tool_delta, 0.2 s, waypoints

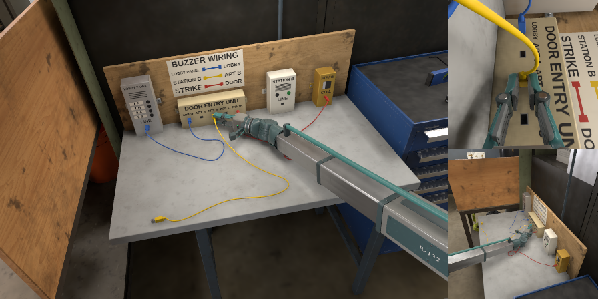R -99 774 1103, -88 0 48, 0 -100 0, 12. Base. Camera 824, -6 65 76, 100 9 0

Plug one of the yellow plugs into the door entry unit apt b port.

R500500500500500500514 B500500500
